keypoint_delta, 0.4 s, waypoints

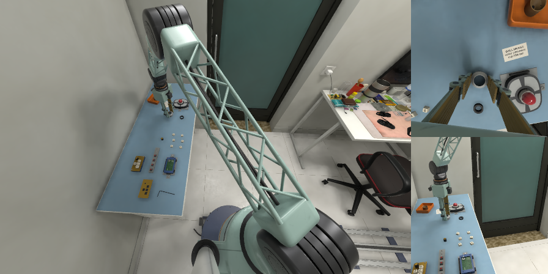R -295 816 793, 0 100 1, 39 -1 92, 51. Camera 845, 0 83 56, 100 0 0

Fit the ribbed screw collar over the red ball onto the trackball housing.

R500485501503500508496500490
